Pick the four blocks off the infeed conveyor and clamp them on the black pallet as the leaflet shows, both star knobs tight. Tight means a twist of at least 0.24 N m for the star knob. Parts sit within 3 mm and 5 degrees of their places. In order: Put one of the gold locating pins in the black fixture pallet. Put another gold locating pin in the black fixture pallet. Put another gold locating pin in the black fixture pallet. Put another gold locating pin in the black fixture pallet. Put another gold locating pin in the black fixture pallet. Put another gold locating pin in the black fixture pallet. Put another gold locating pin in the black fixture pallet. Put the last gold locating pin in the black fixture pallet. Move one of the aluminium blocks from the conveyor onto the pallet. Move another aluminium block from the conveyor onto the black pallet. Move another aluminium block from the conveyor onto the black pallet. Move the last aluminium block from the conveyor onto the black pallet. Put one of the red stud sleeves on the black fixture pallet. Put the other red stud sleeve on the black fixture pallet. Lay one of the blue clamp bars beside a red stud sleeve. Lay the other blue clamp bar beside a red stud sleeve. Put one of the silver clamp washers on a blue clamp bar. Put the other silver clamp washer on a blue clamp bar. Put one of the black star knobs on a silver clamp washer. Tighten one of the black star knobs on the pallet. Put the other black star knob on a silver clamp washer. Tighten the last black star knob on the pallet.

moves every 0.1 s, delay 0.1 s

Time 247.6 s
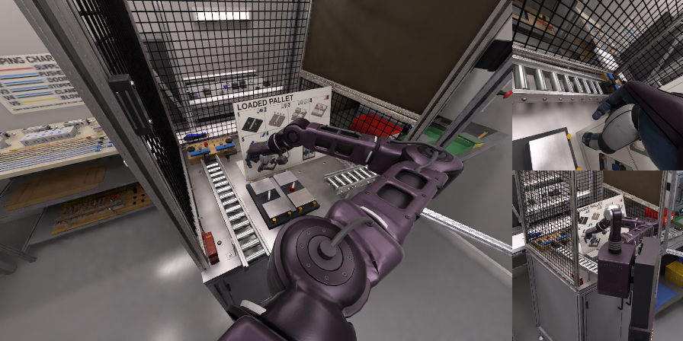C544 R503602360488599506411486543011t513523604i513557605m506536562r492534555l482533550e582559307 E440543

B517512540
B510507524
hold
hold
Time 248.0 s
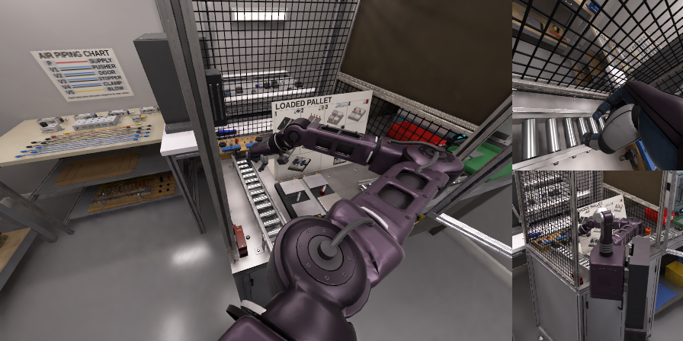C544 R503602360488599506411486544011t513523604i513557605m506536562r492534555l482533550e583559307 E440543

hold
hold
R497500499500500500500
R498500499
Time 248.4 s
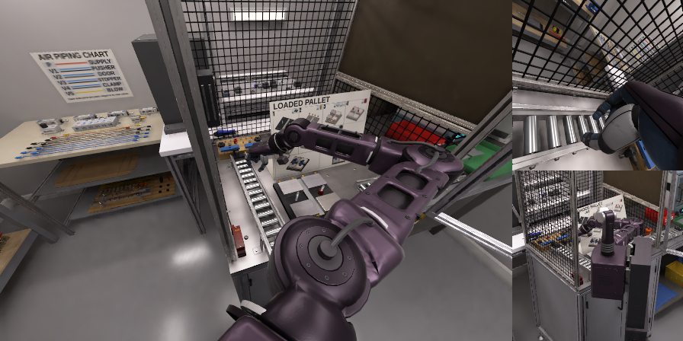C544 R502602360487599506411486543011t513523604i513557605m506536562r492534555l482533550e581559307 E440543

hold
hold
R494500512500501500500t500497500i500502500
R489500525500503500500
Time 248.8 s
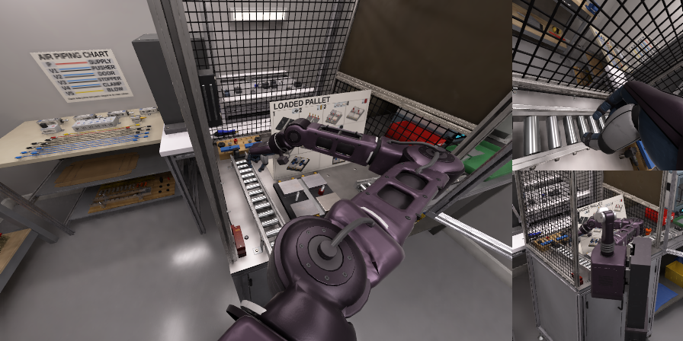C544 R502602362487599506411486544012t513522604i513557605m506536562r492534555l482533550e580559309 E440543

R484500535500507499500t500498500i499501500
R481500539500512499500
R481499536501516500500
R482499531501518500500
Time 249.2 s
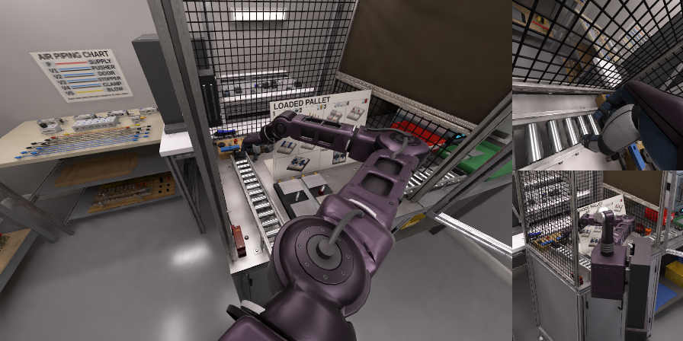C544 R496602376489599507418487555015t513520604i512558605m506536562r492534555l482533550e574558317 E440543

R483499530501518500500
R483500532501518500500
R483500534501519500500
R483500536501518500500
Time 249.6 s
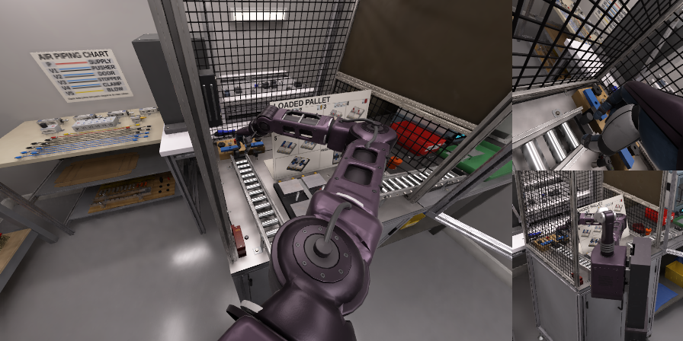C544 R490602390491599510435487575015t513520604i512558605m506536562r492534555l482533550e564557327 E440543

R484500539501518500500
R485500539501518500500
R487501535501519501500
R489503529501519501500
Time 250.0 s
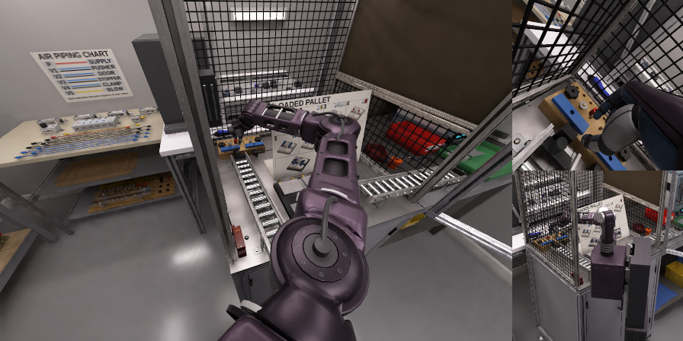C544 R484603409494599512461486591015t513520604i512558605m506536562r492534555l482533550e546557337 E440543

R492503523500518501500
R494504518500518502500
R497505514501518503500
R498505511501518503500
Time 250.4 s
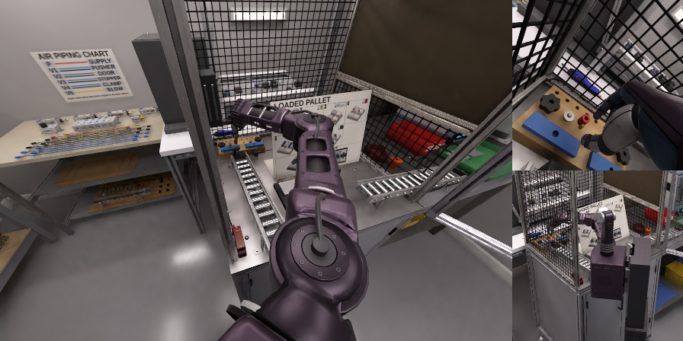C544 R481604417494599513483487598015t513520604i512558605m506536562r492534555l482533550e537558340 E440543

R498505509500518503500e480499504
R499505507499518502500
R499505506500518503500
R499506506500517503500
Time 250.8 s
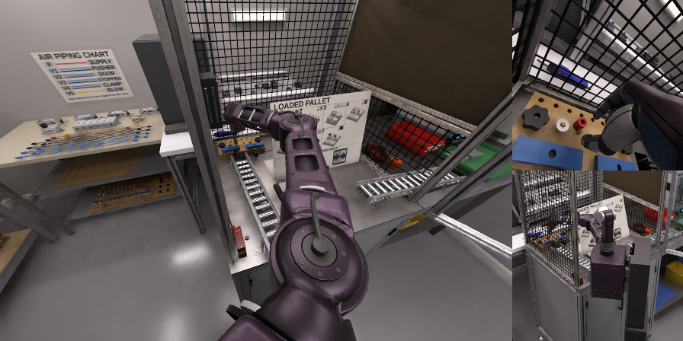C544 R481608422493599514515487598015t513520604i512558605m506536562r492534555l482533550e526559342 E440543

R499505506499516503500
R499505505499516503500
R499504503500513502500
R500502502500509501500
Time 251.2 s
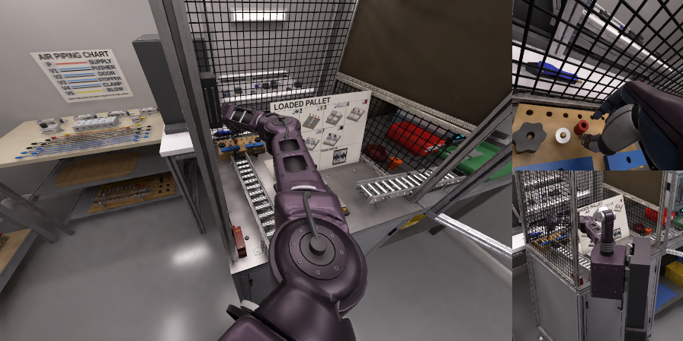C544 R481610425492599514535489593015t513520604i512558605m506536562r492534555l482533550e519561343 E440543

hold
R500500499
hold
hold
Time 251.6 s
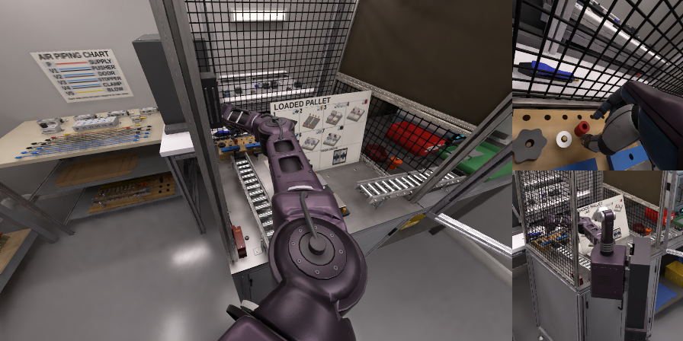C544 R481611425492599515540490591015t513520604i512558605m506536562r492534555l482533550e516561343 E440543

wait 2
R501498498
hold
R501498498
hold
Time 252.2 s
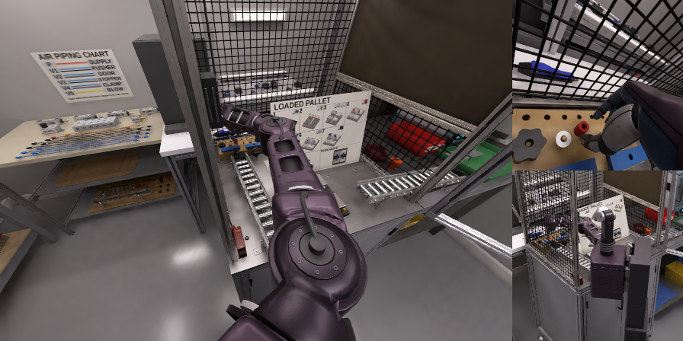C544 R481611425492599515540490591015t513520604i512558605m506536562r492534555l482533550e516561343 E440543

hold
R500499499
R500503501
R499511505
R499515506501501500500
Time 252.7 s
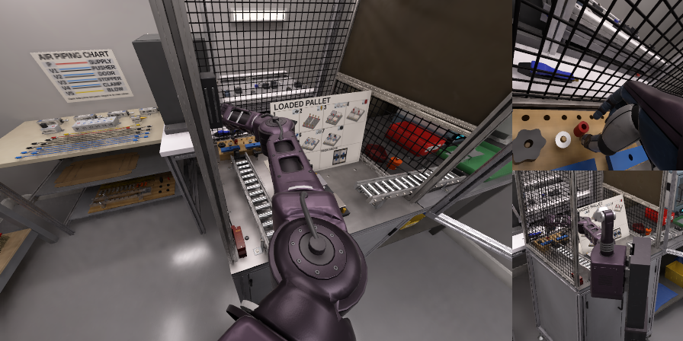C544 R481612426492599515540490591015t513520604i512558605m506536562r492534555l482533550e514563343 E440543

R500515503
R500510500
R500504498
hold
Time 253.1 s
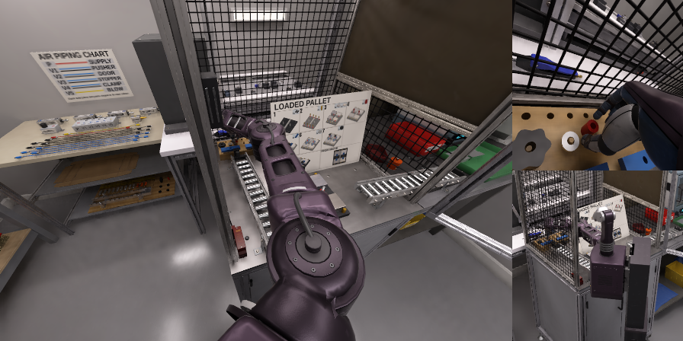C544 R481618428492599515541489591015t513520604i512558605m506536562r492534555l482533550e511565342 E440543

R501499498
hold
Rt500506500i500495500
hold
Ri501494500
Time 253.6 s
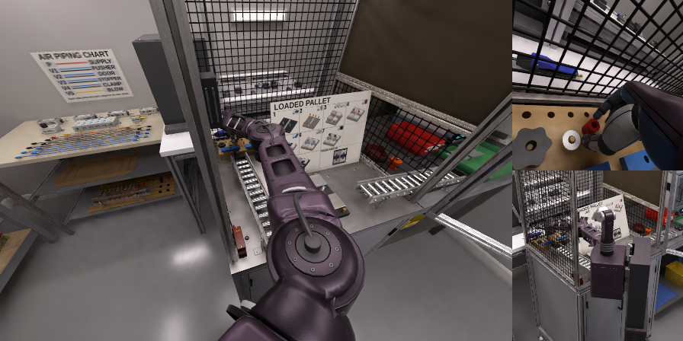C544 R481618428492598515541489591013t513521605i512557605m506536562r492534555l482533550e511565342 E440543

Rt500505500i501494500
Ri501494500
Rt500503499i500496499
Rt501507497i501493497m500500498r500500498l500500499
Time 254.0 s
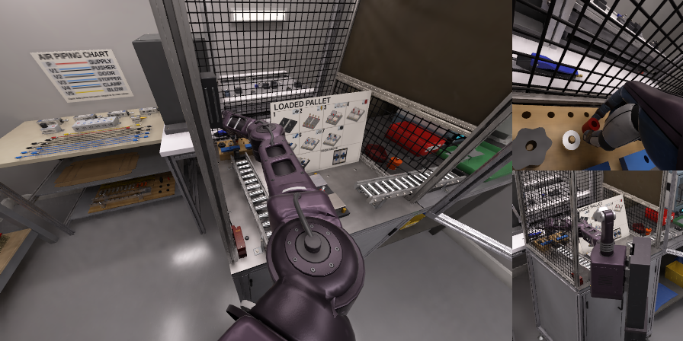C544 R481618428492598515541489591006t513526605i513552606m506536562r492534555l482533550e511565342 E440543

Rt501509497i501491497m500500497l500500498
Rt501511497i502491497r500500497
Rm500500497l501500498
Rm500500497r500500498l501500498
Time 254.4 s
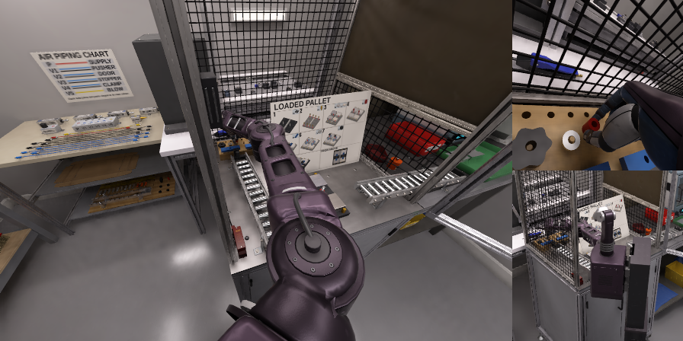C544 R481618428492598515541489591005t513526604i513551605m506536560r492534553l482533548e511565342 E440543

Rt501509498r500500498
Rm500500497r500500498l500500498
R500492498
R500480498t501510497m500500497r500500498l500500498
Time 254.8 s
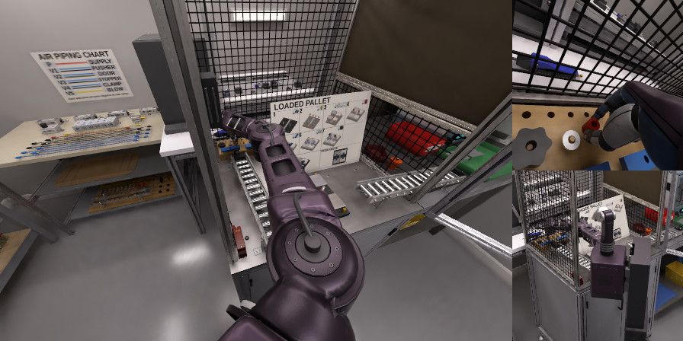C544 R481618428492598515541489591005t513526605i514551605m506536556r492533551l483533546e511565342 E440543

R500474496500497499500
R501477493501491498500
R501484490501486498500t502509497m500501499r500501499l500501499e528489501
R502490489501483498500
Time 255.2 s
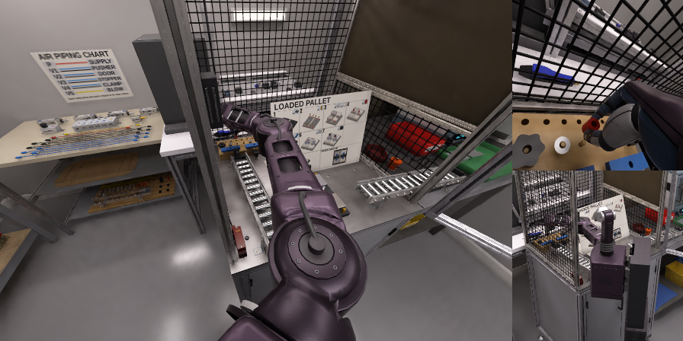C544 R481608426493599516532487594005t513527604i514551605m506537554r492533549l482534544e520560343 E440543

R501494489500482497500
R501494489500482496500
R501494489500482497500r499501499l500501499
R502494488501482497500
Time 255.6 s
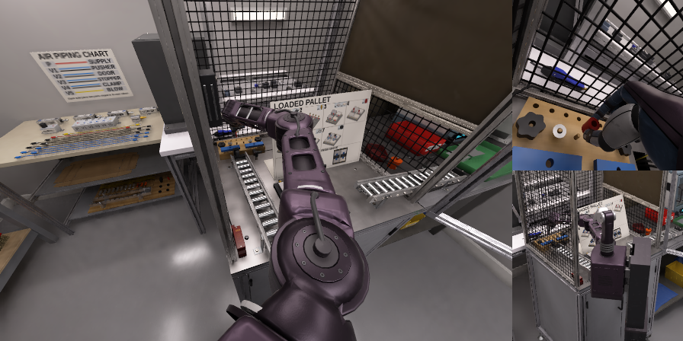C544 R481605422494599514509486599005t513527604i514551605m506537553r492534548l482534543e527558342 E440543

R502495486501482497500
R503495484500482497500
R504495481500482498500
R506495477500482498500
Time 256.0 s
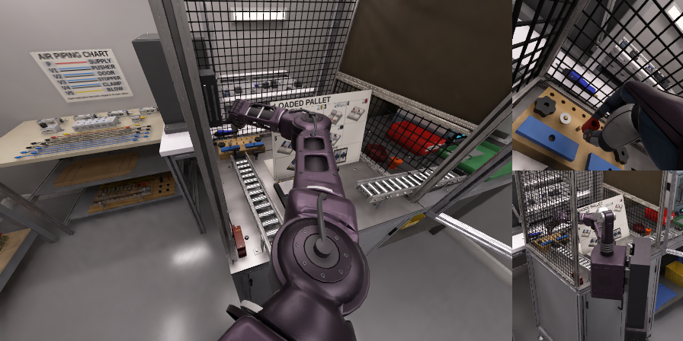C544 R482603417495599514481485597005t513527604i514551605m506537553r491535547l482535543e537558340 E440543

R509496471500482498500
R511497464500481499500
R513498460500481500500
R515499458499482500500
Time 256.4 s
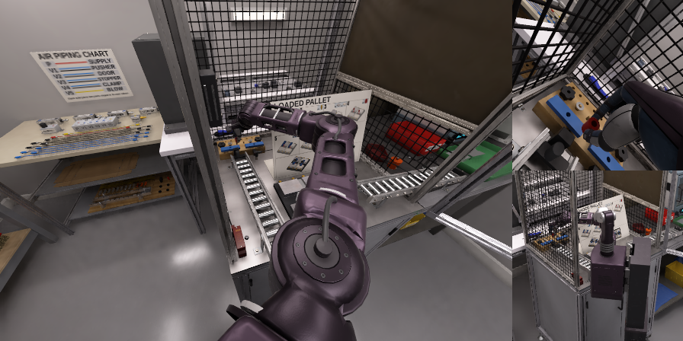C544 R485602405494599513455485588005t513527604i514551605m506537553r491535547l482535543e550557335 E440543

R516499459499482500500
R516499461499481500500e531502479
R516500464499481500500e527504478
R516500466499481500500e524503479
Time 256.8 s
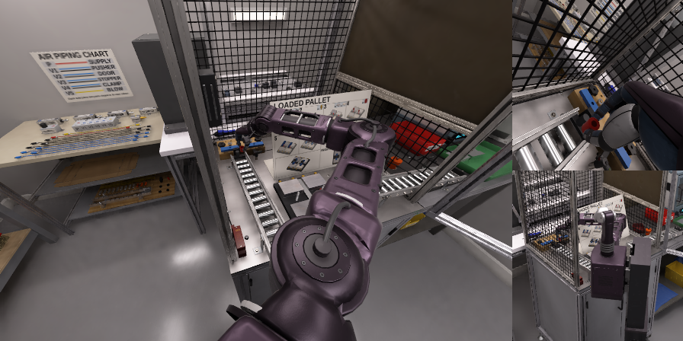C544 R492601386490599511430485570005t513527604i514551605m506537553r491535547l482535543e568557323 E440543

R520500466498482500500e523504478
R525501465498482500500
R530501465497483500500
R537501465496485500500
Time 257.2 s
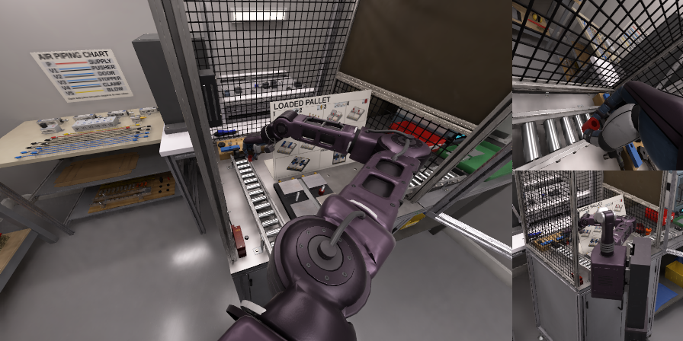C544 R500601372488599508415486551005t513527604i514551605m506537553r491535547l482535543e576559315 E440543

R541502468495487500500
R543502469494489499500e519512467
R543501471494491499500
R544501472494492499500
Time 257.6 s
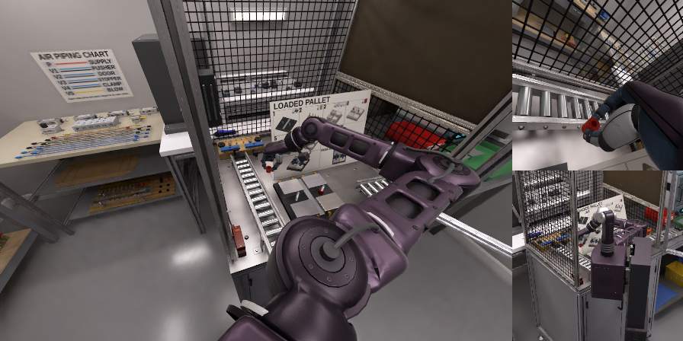C544 R519602356487599499406488533005t513527604i514551605m506537553r491535547l482535543e587563296 E440543

R543504473494492499500
R539509475495492500500e509495475
R529514481496494500500e506485484
R515519490e502489495
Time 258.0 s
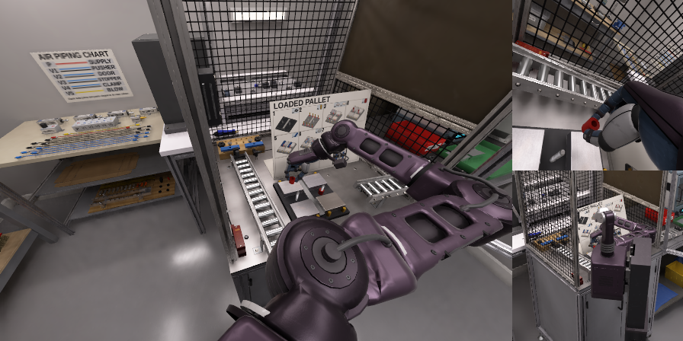C544 R535604346487599492403490523005t513527604i514551605m506537553r491535547l482535543e590563286 E440543

R504517497
R500508499499500499500t502509498i500491497r500501499
R499502499
hold
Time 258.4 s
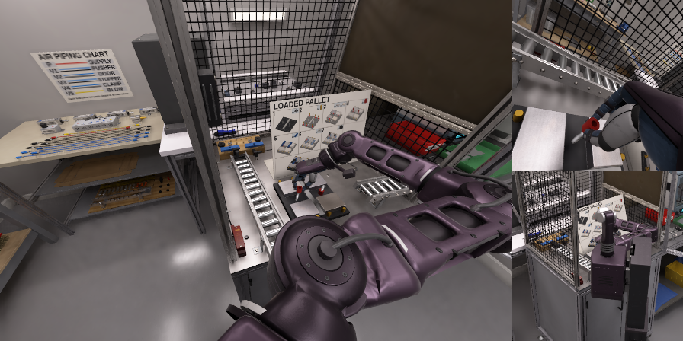C544 R539610343488599489403491521005t514526604i513551605m506537553r491536547l482535542e591561284 E440543

hold
hold
hold
R497500501
hold
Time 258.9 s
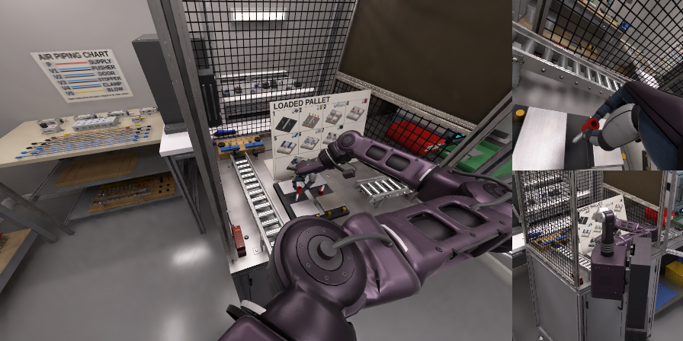C544 R539610343488599489403491521005t514526605i513551605m506537553r491536547l482535542e591561284 E440543

hold
hold
R499500500501500499500
R499500500502500499500
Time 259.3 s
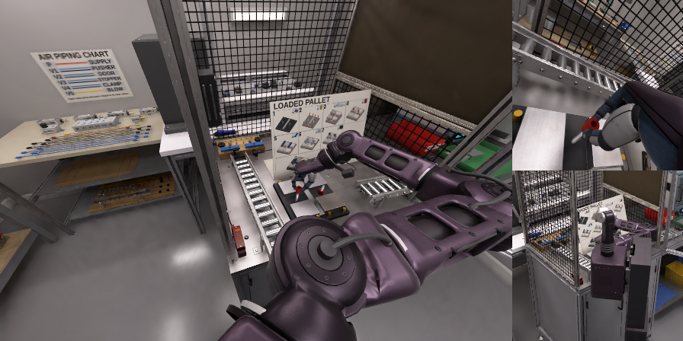C544 R539610343489599490403491521005t514526605i513551605m506537553r491536547l482535542e591561285 E440543

R499501500
R499502500
hold
Rt500510497
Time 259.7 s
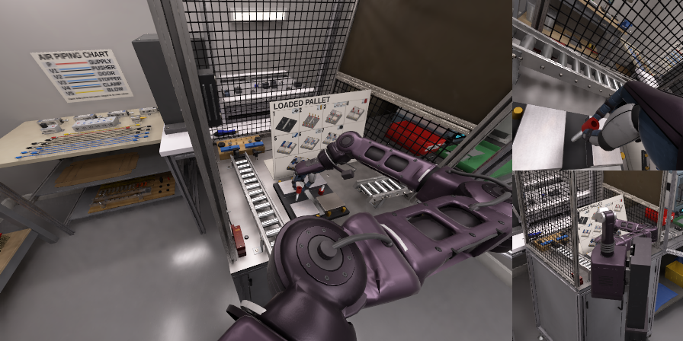C544 R539611343489599491403491521005t514526605i513551605m506537553r491536547l482535542e591561284 E440543

hold
hold
hold
R498500499
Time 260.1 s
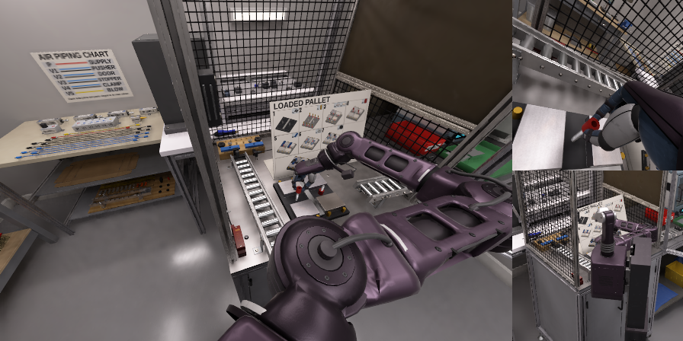C544 R539611343489599491403491521005t514527604i513551605m506537553r491536547l482535542e591561284 E440543

R498501499
hold
R499502499
R499502499
R499503500
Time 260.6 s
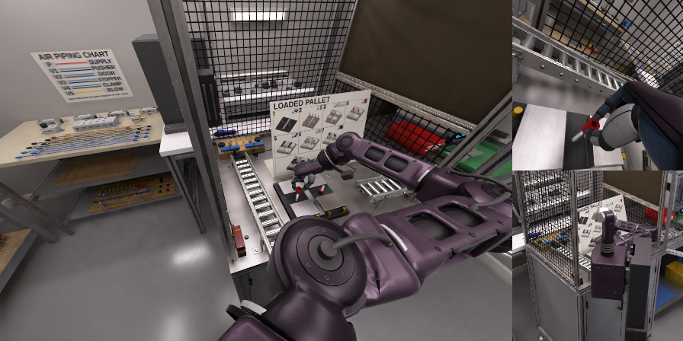C544 R539612343489599491403491521005t514527604i513551605m506537553r491536547l482535542e591562284 E440543

R498504500
R498505499
R499505499
R499505500
